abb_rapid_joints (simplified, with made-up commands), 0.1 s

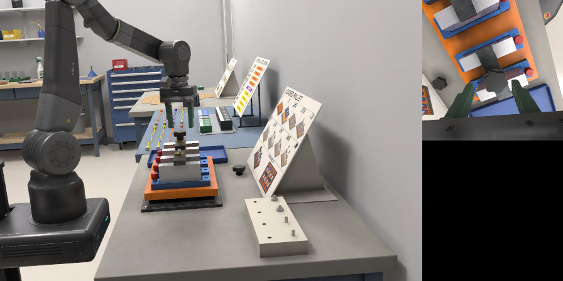R joints -44 20 94 0 66 152, 400 235 181, 0 0 -100, -95 31 0, 58. Torso joints 455. Base. Camera 449 -1183 454, 3 97 -23, 100 -4 -6
MoveAbsJ [-43.7,19.9,94.1,-0.1,65.9,151.7], v10, fine, tool0;
g_MoveTo 57.8;
Set_torso [455.0];
Set_base [0.0,0.0,0.0];

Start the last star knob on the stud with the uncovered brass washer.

MoveAbsJ [-41.8,20.4,89.3,-0.1,70.2,141.3], v200, fine, tool0;
